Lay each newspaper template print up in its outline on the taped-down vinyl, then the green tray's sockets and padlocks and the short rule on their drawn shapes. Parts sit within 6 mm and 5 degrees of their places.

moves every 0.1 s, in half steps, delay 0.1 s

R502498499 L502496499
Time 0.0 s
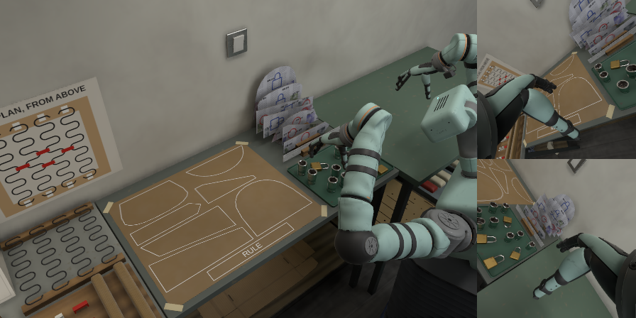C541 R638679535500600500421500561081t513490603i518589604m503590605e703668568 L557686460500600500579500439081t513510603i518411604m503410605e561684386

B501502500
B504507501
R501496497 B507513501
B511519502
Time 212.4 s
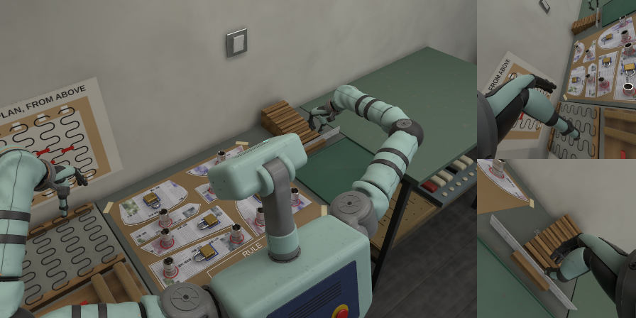C541 R567728554499600499436500577017t513525604i518554605m503555605e610674470 L400666408500600500487500401081t513510603i518411604m503410605e399664326

R507528508503508498500
R503516501
R501506497
hold
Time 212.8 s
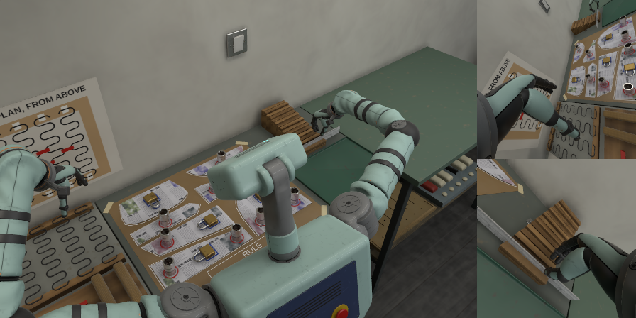C541 R569734556500600500441500581018t513524604i518554605m503555605e609675470 L400666408500600500487500401081t513510603i518411604m503410605e399664326

hold
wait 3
R499496498
R498496497
hold
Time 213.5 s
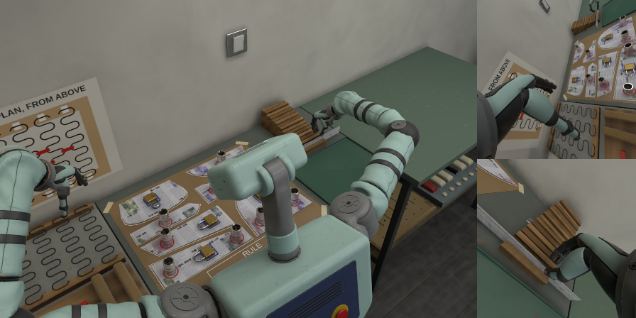C541 R569734556500600500441500580018t513524604i518554605m503555605e609675470 L400666408500600500487500401081t513510603i518411604m503410605e399664326

R501496497
hold
R501500497t500502500i500497500m500498500
R502516496t500504500i500495500m500495500
R502532496i500495500e490508510
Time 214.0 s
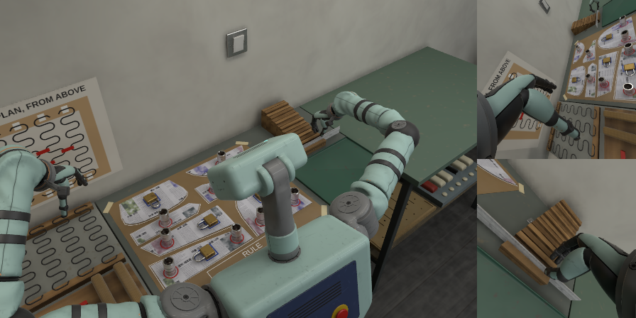C541 R569736556500600501441500580014t513526604i518552605m503553605e609676470 L400666408500600500487500401081t513510603i518411604m503410605e399664326

R503534498t500504500i500495500m500495500e488508511
R501524497t500503500i500495500m500495500
R501512497t500503500i500495500m500495500
Rt500504500i500494500m500495500
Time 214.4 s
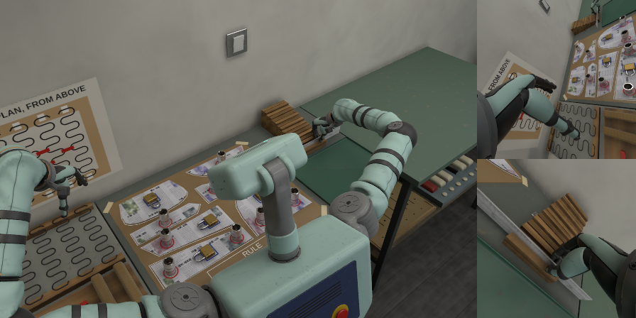C541 R569742556500600500441500580004t513530604i518547606m503546605e608677471 L400666408500600500487500401081t513510603i518411604m503410605e399664326

Rt500504500i500498500m500501500
Rt500504500i500499499m500501499
Rt500504500
Rt501509496i499489496m500495498
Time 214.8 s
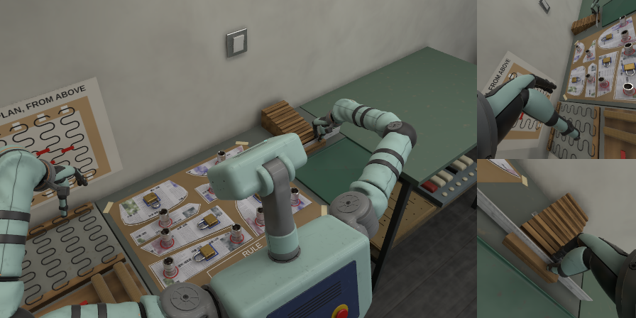C541 R569742556500600500441500580000t513533605i518545606m503547605e608677471 L400666408500600500487500401081t513510603i518411604m503410605e399664326

R501492497t502519491i498482492m501491497
R501470497t503527485i497477488m501489495
R499442494i497478489m501491496
R494422485497500499500i497479489
R483414475496500498500
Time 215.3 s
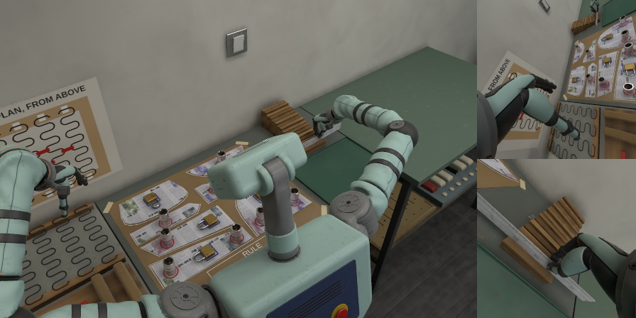C541 R569734555500600500441500580000t513534604i518542606m505544605e610674470 L400666408500600500487500401081t513510603i518411604m503410605e399664326

R463428452495500496500
R445448428493500495500
R432470412490500494500
R425488405489500493500
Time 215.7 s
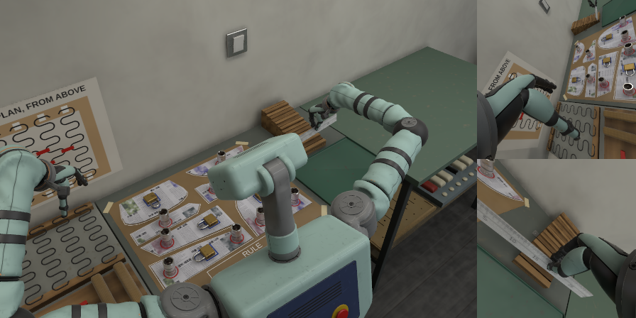C541 R561722545503600497441504581000t513534604i518542606m505544605e613670466 L400666408500600500487500401081t513510603i518411604m503410605e399664326

R423494401489498493500
R423494401487498494500
R422496399487500494500e479484512
R422496399489500493500t505526486i497480490m499490495e471484519
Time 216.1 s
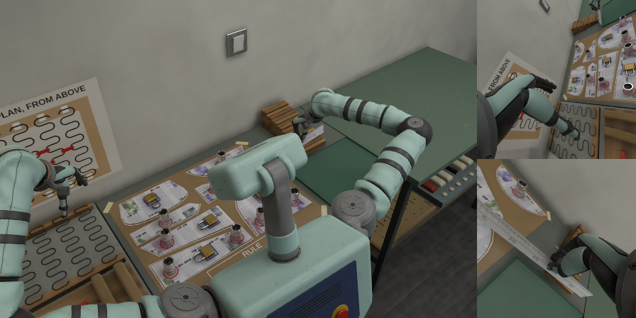C541 R543720522509599488441515580000t513534604i518542606m505544605e613667465 L400666408500600500487500401081t513510603i518411604m503410605e399664326

R422494399489500493500
R424496398487500494500
R428496398487500494500
R433496393487500494500
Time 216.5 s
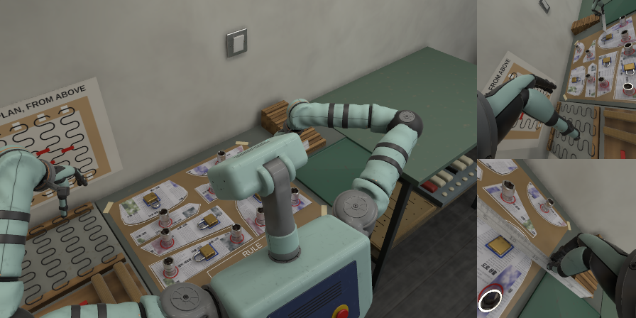C541 R526720500515597481443524578000t514534604i519543606m506544605e604664470 L400666408500600500487500401081t513510603i518411604m503410605e399664326

R441496388486498492500e439478526
R451498385485498490500e436470520
R461498382483500491500
R469498380483500491500m498490494
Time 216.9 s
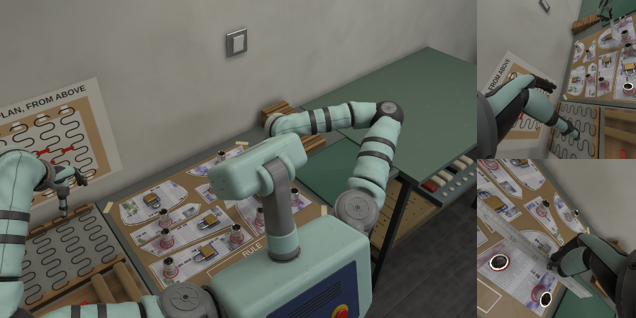C541 R515720478521594474444534576000t514534604i519543606m506544605e594660474 L400666408500600500487500401081t513510603i518411604m503410605e399664326

R477500378482500489500
R482504379482500489500
R486522386485500490500m502492496
R489544400486500492500
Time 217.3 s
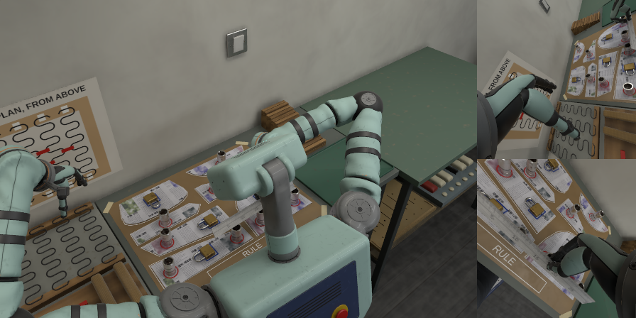C541 R510720452528589463448546572000t513534604i518543606m502543604e579653476 L400666408500600500487500401081t513510603i518411604m503410605e399664326

R496566436490500494500
R503578473m500491495
R504570491
R504552495
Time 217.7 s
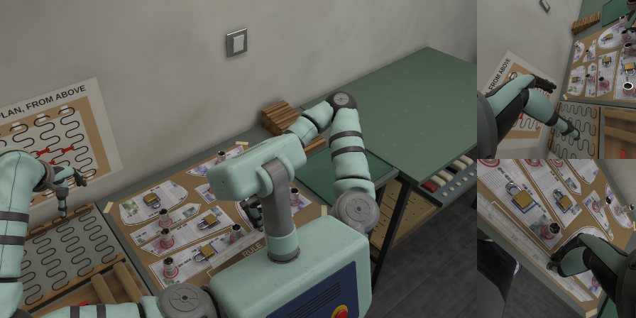C541 R508734438532585458450553569000t514534604i519543606m504544605e564657479 L400666408500600500487500401081t513510603i518411604m503410605e399664326

R504530495
R504516495
R503506498
hold
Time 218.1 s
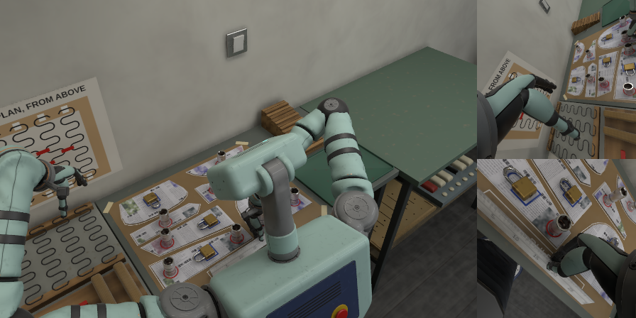C541 R509742437532585458450553568000t514534604i518543606m502543604e561662481 L400666408500600500487500401081t513510603i518411604m503410605e399664326

hold
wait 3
R503498501
hold
hold
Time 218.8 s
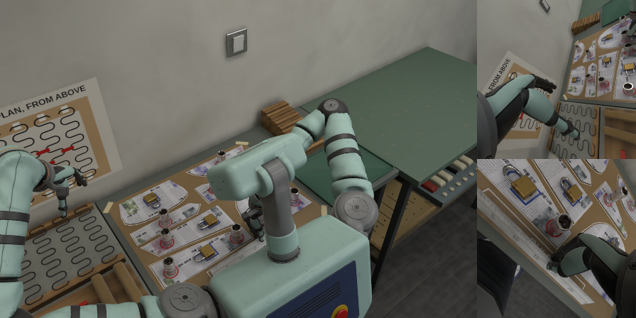C541 R509743437532585458450553568000t514534604i518543606m501543604e561663481 L400666408500600500487500401081t513510603i518411604m503410605e399664326

Rt503526486m503491495
hold
R503502501
R500510504
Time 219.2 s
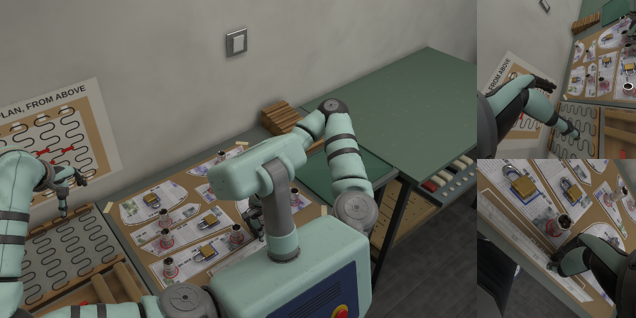C541 R509743437532585458450553568000t514534604i519543606m506543605e561663481 L400666408500600500487500401081t513510603i518411604m503410605e399664326

R497516506497498499500
R495516507495498498500
R497512506494500497500
R499506503m497490494
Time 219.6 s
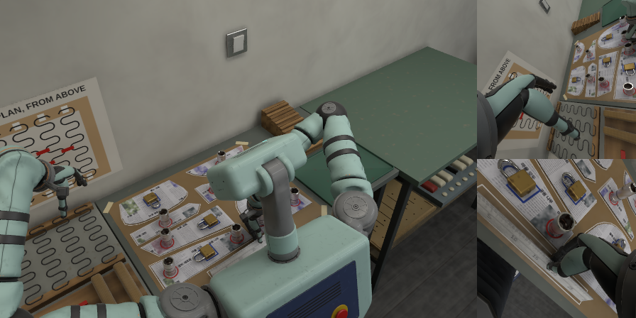C541 R508747439534583455450556566000t514534604i519542606m507543605e561666482 L400666408500600500487500401081t513510603i518411604m503410605e399664326

R500502500497500499500
hold
hold
R503498501
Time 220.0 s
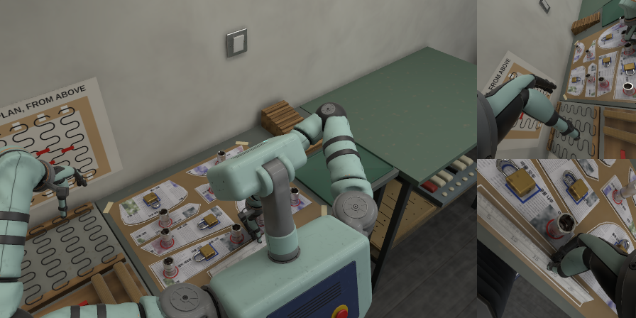C541 R507747439534582454451557565000t513534604i518542606m501543604e561667483 L400666408500600500487500401081t513510603i518411604m503410605e399664326

hold
hold
hold
Rt503523489i497484492m503492495
Rt501510496i499493497m501497498
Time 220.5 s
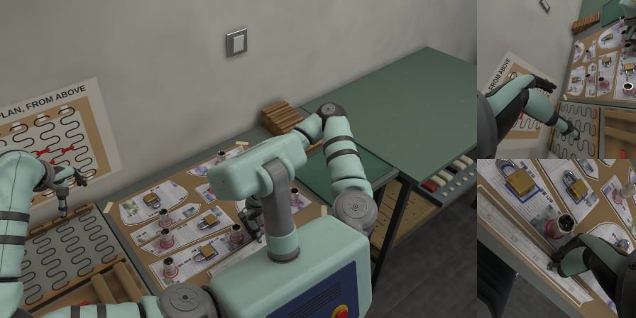C541 R507747439534582454451557565000t513534604i518542606m501543604e561667483 L400666408500600500487500401081t513510603i518411604m503410605e399664326

Rt500499500i500501500m499500500
Rm498501500
Rt500498500i499501500m499501500
Rt500498500i500501500m500502499
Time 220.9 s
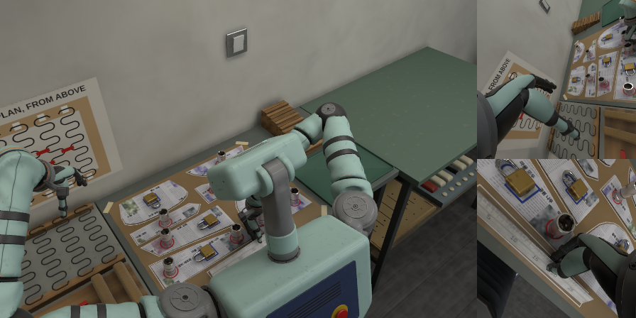C541 R507747439534582454451557565000t513532604i519544606m501545605e561667483 L400666408500600500487500401081t513510603i518411604m503410605e399664326

Rt500496500i500504500m500504499
Rt500493500i500510499m501507500
Rt500495500i499507499
Rt500499501m502503501
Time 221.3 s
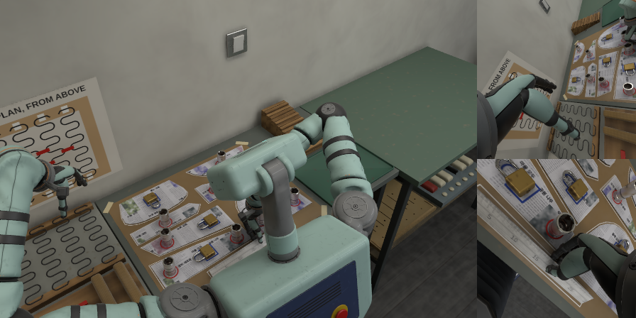C541 R507747439534582454451557565008t513528604i519549606m501549604e561667483 L400666408500600500487500401081t513510603i518411604m503410605e399664326

Rt500501500
Rt500501500
Ri500499500
Rm501499500
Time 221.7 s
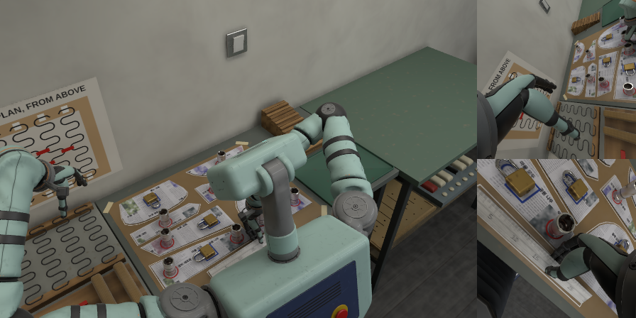C541 R507747439534582454451557565013t513527604i518553605m503553605e561667483 L400666408500600500487500401081t513510603i518411604m503410605e399664326

hold
Rt500498500i500502500m500502500
R497492506504500502500t500492500i500508500m500508500
R492484514507500505500t500487500i500513500m500513500
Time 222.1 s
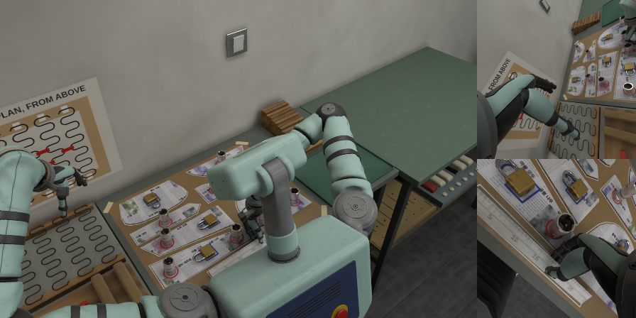C541 R507747439534582454450557566015t513526604i518553605m504553605e561667483 L400666408500600500487500401081t513510603i518411604m503410605e399664326

R489458518508500507500t500483500i500516500m500516500
R489426518508500507500t500483500i500516500m500516500
R499398514507500505500
R515382510506500503500
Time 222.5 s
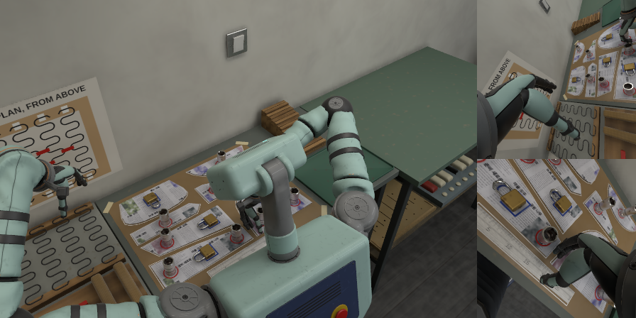C541 R505732444529587460448550569055t512506605i518574605m504573606e566657479 L400666408500600500487500401081t513510603i518411604m503410605e399664326

R540382514510500506500
R565390521512500509500
R574404525513500511500
R569416525514500508500
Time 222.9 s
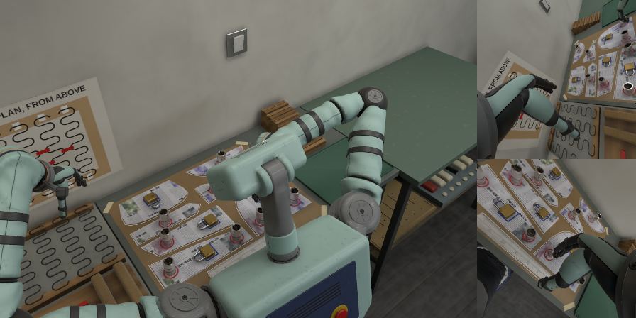C541 R514711448524591467445541573059t513503604i518575605m504575605e583649472 L400666408500600500487500401081t513510603i518411604m503410605e399664326

R555432520512500505500
R540450514509500504500
R526468509
R516480505503498501500
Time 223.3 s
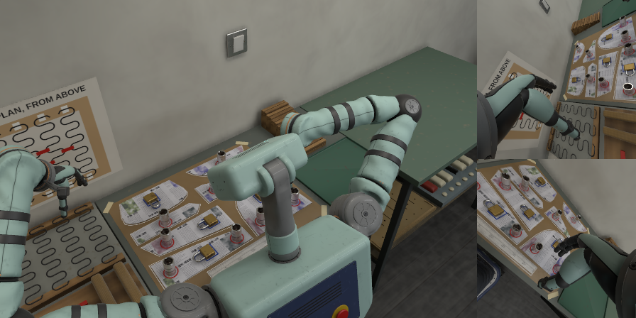C541 R525698452518595474443532576059t513503604i518575605m504575605e602650464 L400666408500600500487500401081t513510603i518411604m503410605e399664326

R510488501
hold
hold
hold
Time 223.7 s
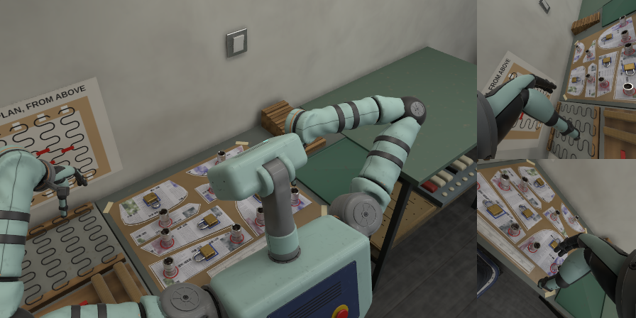C541 R526696452518595475443531576059t513503604i518575605m504575605e605651463 L400666408500600500487500401081t513510603i518411604m503410605e399664326

hold
hold
hold
hold
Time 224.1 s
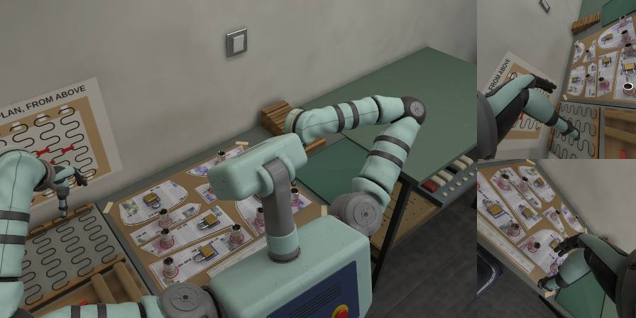C541 R526696452519595475443531576059t513503604i518575605m504575605e605651463 L400666408500600500487500401081t513510603i518411604m503410605e399664326

hold
hold
hold
hold
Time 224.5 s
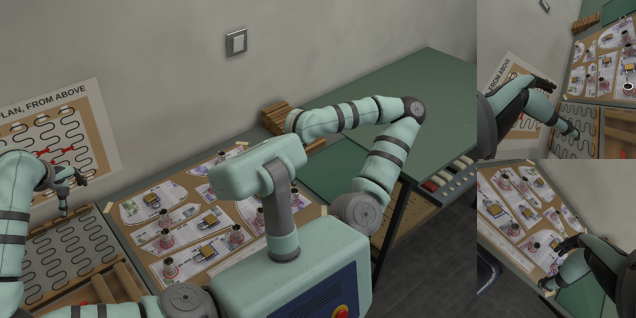C541 R526696452519595475443531576059t513503604i518575605m504575605e605651463 L400666408500600500487500401081t513510603i518411604m503410605e399664326

done
